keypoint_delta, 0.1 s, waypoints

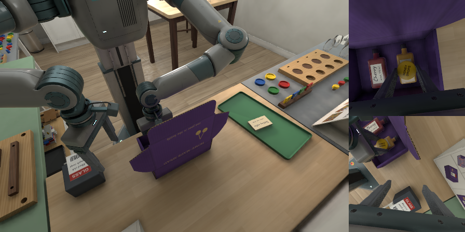R -235 467 271, 1 100 0, -17 1 -98, 95. L -82 626 389, 9 98 -15, -87 0 -49, 54. Base. Camera 674, -4 75 66, 100 5 0

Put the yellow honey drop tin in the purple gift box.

R500500501500501498500499498 L500499500486501493513501509 B500500500
